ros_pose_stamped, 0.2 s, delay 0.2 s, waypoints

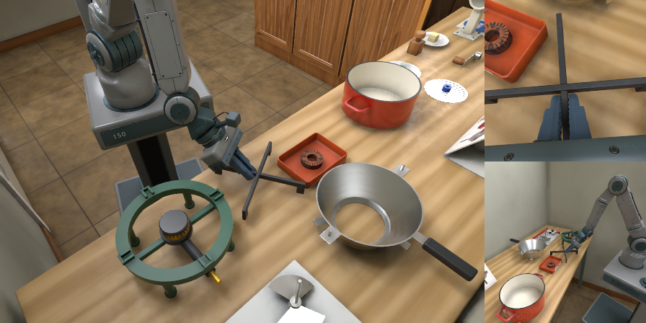R 479 202 45, 42 49 -76, 76 -66 0, 8. Camera 970 4 657, -64 24 -73, 39 92 -4
pose: {position: {x: 0.4790, y: 0.2023, z: 0.0450}, orientation: {x: -0.854, y: -0.389, z: -0.313, w: 0.143}}
gripper: {position: 0.0079}

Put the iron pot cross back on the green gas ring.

pose: {position: {x: 0.4843, y: 0.1882, z: 0.1422}, orientation: {x: -0.878, y: -0.327, z: -0.328, w: 0.122}}
gripper: {position: 0.0000}
